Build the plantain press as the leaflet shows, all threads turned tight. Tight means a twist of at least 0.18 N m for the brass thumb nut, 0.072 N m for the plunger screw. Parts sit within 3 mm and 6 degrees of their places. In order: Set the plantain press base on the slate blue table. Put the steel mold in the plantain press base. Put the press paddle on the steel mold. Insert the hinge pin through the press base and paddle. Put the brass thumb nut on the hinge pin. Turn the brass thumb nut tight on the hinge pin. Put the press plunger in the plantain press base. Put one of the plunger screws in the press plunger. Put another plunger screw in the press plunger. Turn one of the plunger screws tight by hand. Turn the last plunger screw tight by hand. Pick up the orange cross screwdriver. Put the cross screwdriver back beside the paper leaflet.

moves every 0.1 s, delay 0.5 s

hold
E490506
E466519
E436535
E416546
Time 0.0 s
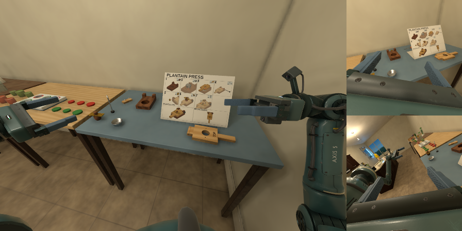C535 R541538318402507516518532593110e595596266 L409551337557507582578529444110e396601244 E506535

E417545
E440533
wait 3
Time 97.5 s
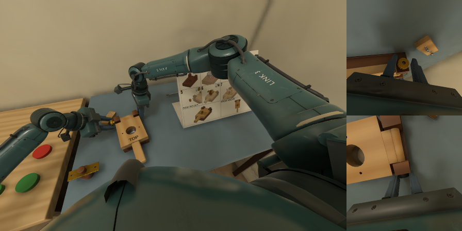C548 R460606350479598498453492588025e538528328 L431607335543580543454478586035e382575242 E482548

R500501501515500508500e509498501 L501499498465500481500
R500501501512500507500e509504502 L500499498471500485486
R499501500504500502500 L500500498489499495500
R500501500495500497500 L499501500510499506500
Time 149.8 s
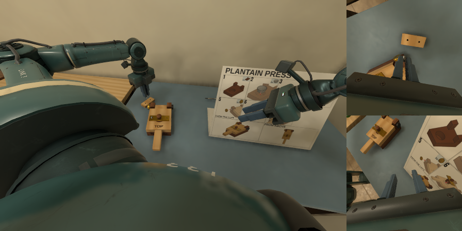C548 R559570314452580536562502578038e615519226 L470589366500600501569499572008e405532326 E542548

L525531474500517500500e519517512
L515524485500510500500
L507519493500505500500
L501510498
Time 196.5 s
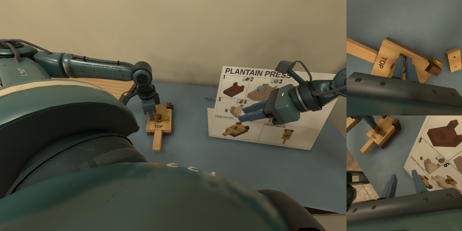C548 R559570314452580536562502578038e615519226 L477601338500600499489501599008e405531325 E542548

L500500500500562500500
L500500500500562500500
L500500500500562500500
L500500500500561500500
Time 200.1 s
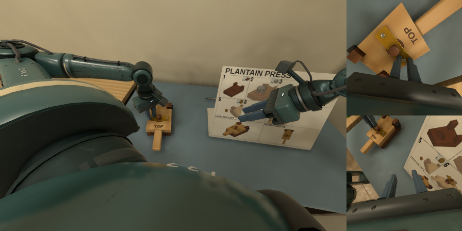C548 R559570314452580536562502578038e615519226 L477601338500600499437499422016e405531325 E542548

hold
L500499500500525500484
L500499500500550500500
L500500500500560500500e498503500
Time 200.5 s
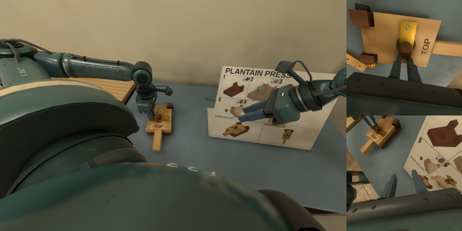C548 R559570314452580536562502578038e615519226 L477601338500600499486499401016e405531325 E542548

L500500500500561500500
L500500500500562500500
L500500500500561500500
L500500500500561501500
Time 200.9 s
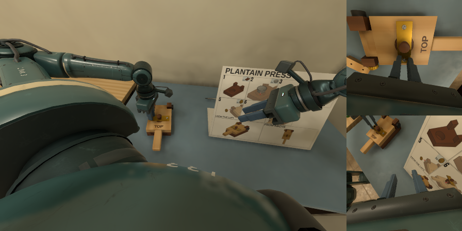C548 R559570314452580536562502578038e615519226 L477601338500600499454499411008e405531325 E542548

L500500500500562501500
L500500500500561500500
L500500500500562500500
L500500500500562500500
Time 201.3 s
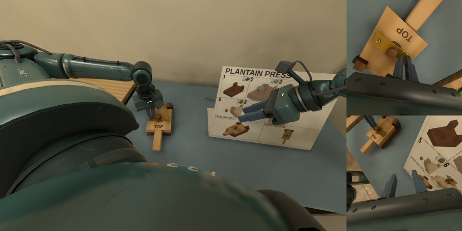C548 R559570314452580536562502578038e615519226 L477601338500600499405499469008e404531325 E542548

L500500500500562501500
L500500500500562501500
L500500500500562500500
L500500500500562500500
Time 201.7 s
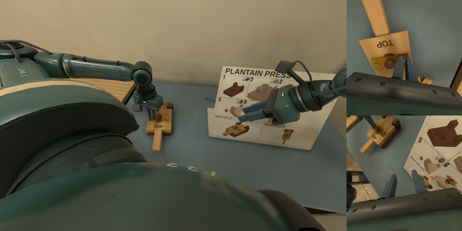C548 R559570314452580536562502578038e615519226 L477601338500600499416500554008e404531325 E542548

L500500500500562500500
L500500500500562501500
L500500500500561501500
L500500500500562500500
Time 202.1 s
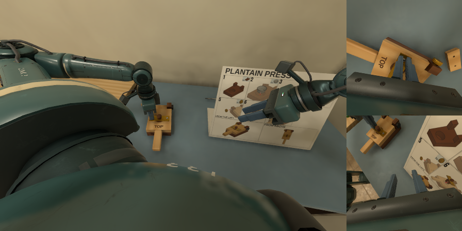C548 R559570314452580536562502578038e615519226 L477601338499600499489501599008e405531325 E542548

L500500500500562500500e500503500
L500500500500562500500
L500500500500562501500
L500500500500562501500
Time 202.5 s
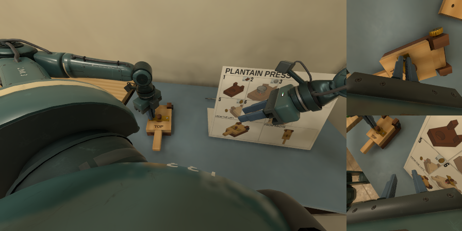C548 R559570314452580536562502578038e615519226 L477601338499600499571501571008e405531325 E542548

L500500500500562500500
L500500500499562500500
L500500500500553500510
L500500500500513500508
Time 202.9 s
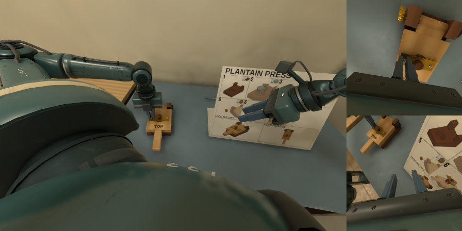C548 R559570314452580536562502578038e615519226 L477601338499600499598500479008e404531325 E542548

L500500500500469500500
L500500500500446500500
L500500500500441500500
L500500500500441500500
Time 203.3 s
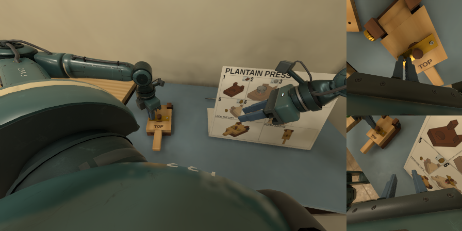C548 R559570314452580536562502578038e615519226 L477601338499600499555500417008e404531325 E542548

L500500500500441499500
L500500500500441499500
L500500500500441500500
L500500500500441500500
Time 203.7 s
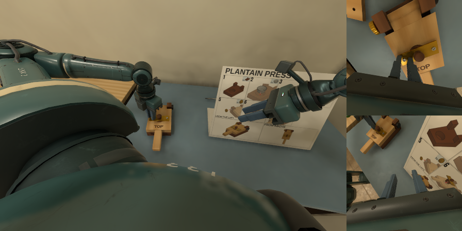C548 R559570314452580536562502578038e615519226 L477601338499600499584500446016e405531325 E542548

L500500500500441500500
L500500500500440500500
L500500500500441500500
L500500500500442500500
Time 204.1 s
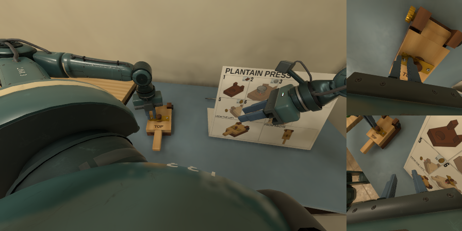C548 R559570314452580536562502578038e615519226 L477601338500600499592501539016e405531325 E542548

L500500500500441500500e498503500
L500500500500441500500
L500500500500441500500
L500500499500441500500
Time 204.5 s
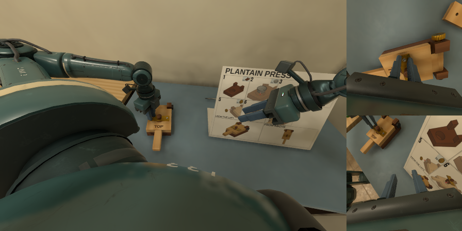C548 R559570314452580536562502578038e615519226 L477601338500600499532501595016e405531325 E542548

L500500500500441500500
L500500500501440500500
L500500500500440499500
L500500500500441499500
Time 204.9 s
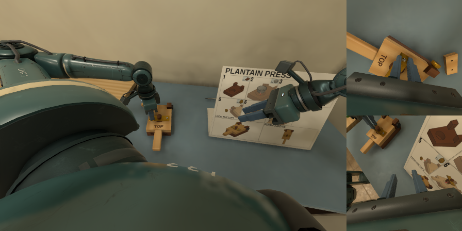C548 R559570314452580536562502578038e615519226 L477601338499600499459500591016e404531325 E542548

L500500500500441500500
L500500500500440500500
L500500500500445500500
L500500500500465500500
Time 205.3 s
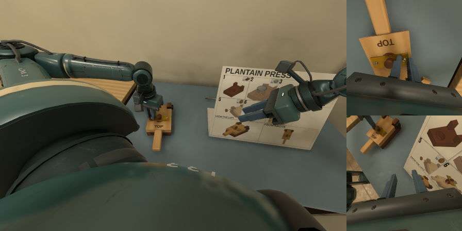C548 R559570314452580536562502578038e615519226 L477601338499600499404499529016e405531325 E542548

hold
hold
L500500500501500500500
hold
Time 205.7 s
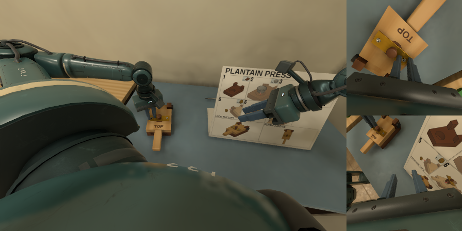C548 R559570314452580536562502578038e615519226 L477601338499600499415499447016e405531325 E542548

L500500500500500500500
L500500500499504500484
L500500500500524500500
L501499500500545500500
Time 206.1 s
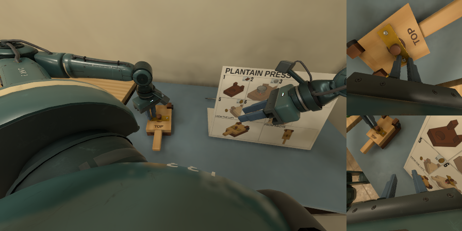C548 R559570314452580536562502578038e615519226 L477601338499600499428499431016e405531325 E542548

L501500500500556500500
L500500500500559500500
L500500500500559500500
L500499500500558500500
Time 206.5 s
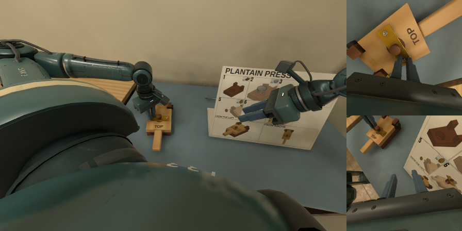C548 R559570314452580536562502578038e615519226 L477601338499600499424499435009e405531325 E542548

L500500500500559500500e499504500
L500500500500559501500
L500499500500559501500
L500500500500558500500
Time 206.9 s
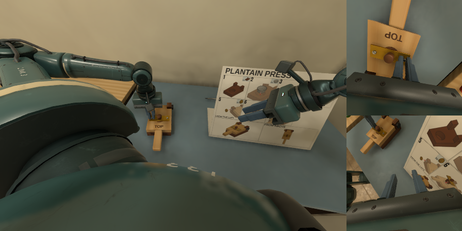C548 R559570314452580536562502578038e615519226 L477601338500600499400500508007e405531325 E542548

L500500500500559500500
L500499500500559500500
L500499500500559501500
L500500500500559500500
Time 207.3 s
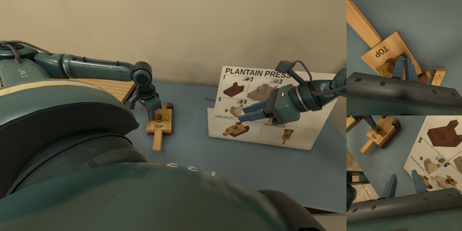C548 R559570314452580536562502578038e615519226 L477601338500600499440500580007e404532325 E542548

L500500500500559500500
L500499500500559500500
L500499500500559500500
L500500500500558500500
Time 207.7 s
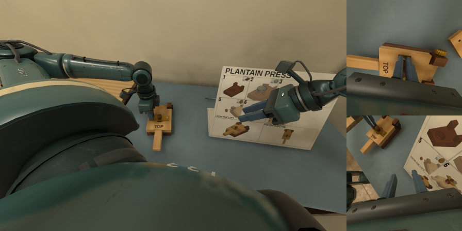C548 R559570314452580536562502578038e615519226 L477601338500600499530501595007e404531325 E542548

L500500500501559500500
L500499500501559500500
L500499500500559500500
L500499500500559501500
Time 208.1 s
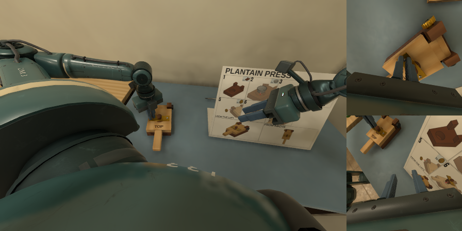C548 R559570314452580536562502578038e615519226 L477601338500600499587501549007e404531325 E542548

L500500500500558500500
L500500500500554500511
L500499500500535500500
hold
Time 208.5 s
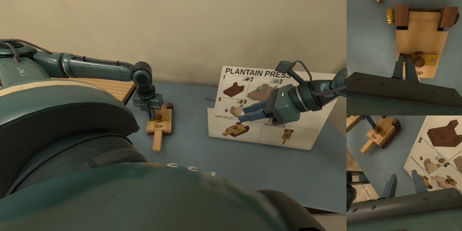C548 R559570314452580536562502578038e615519226 L477601338500600499590500457007e404531325 E542548

L500500500500502500500
hold
hold
L501489501500497500500
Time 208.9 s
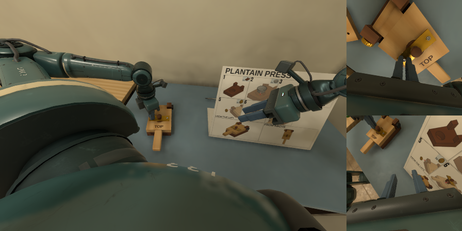C548 R559570314452580536562502578038e615519226 L477601338500600499543499410012e405530325 E542548

L504478503500493500500
L511476507498483499500
L517483512495473499504
L521487515493468500500
L522489515492467500506
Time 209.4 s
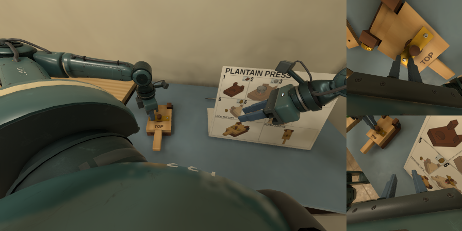C548 R559570314452580536562502578038e615519226 L477601338500600499539499408018e405530325 E542548

L522489515492467499500e519516517
L521490515493467499500
L522490515493467500500
L522490515492467500504
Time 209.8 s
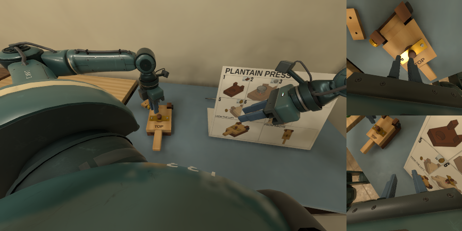C548 R559570314452580536562502578038e615519226 L482592342501600495563495423022e407534328 E542548

L522489515493468499500
L522489515493467499500
L522490516493467500500
L522490517492467500504
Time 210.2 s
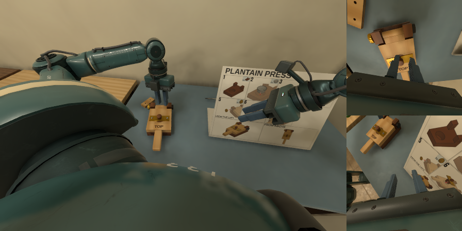C548 R559570314452580536562502578038e615519226 L492587348506599485592489461024e415541335 E542548

L522490516492468500500
L522490515493467500500
L522492515492467501500e515500507
L522493515491467501504
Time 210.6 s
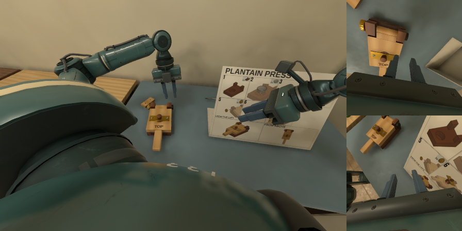C548 R559570314452580536562502578038e615519226 L501583354515597479599487509028e423546340 E542548

L522494514491468501500
L522495514491468502500
L521496513490469502500
L521497512489468502504
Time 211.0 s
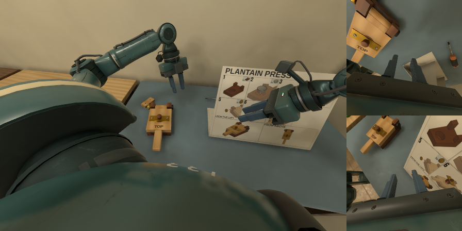C548 R559570314452580536562502578038e615519226 L512578361525594477580493560032e432548344 E542548

L521498512488468502500
L521499511488469503500
L520500511487470503500
L520501510486469503504
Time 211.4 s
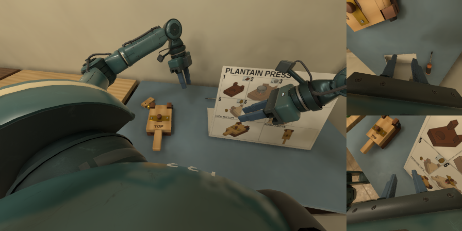C548 R559570314452580536562502578038e615519226 L520576366531592478550504587036e438549346 E542548

L520503509486470503500
L520504508485470504500e517499503
L520505508484470504500
L520505507484471503504
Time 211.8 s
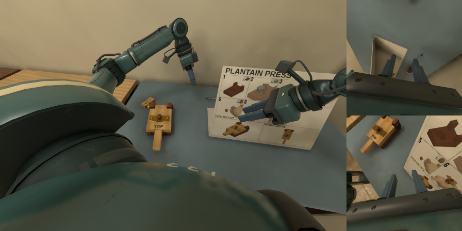C548 R559570314452580536562502578038e615519226 L530576372538590477501525597040e447550348 E542548

L520507506484472503500
L520508506483472503500
L520509505482471503500
L519510504482472503504
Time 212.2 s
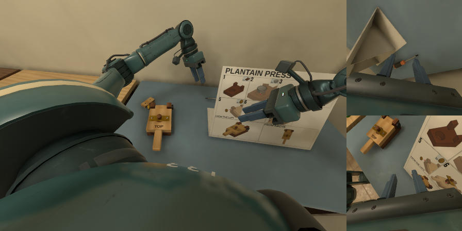C548 R559570314452580536562502578038e615519226 L537577375542587476463541583044e453551349 E542548

L519511504481472502500
L519511504481472502500
L519512503480473502500
L519513503480474502504e509506497
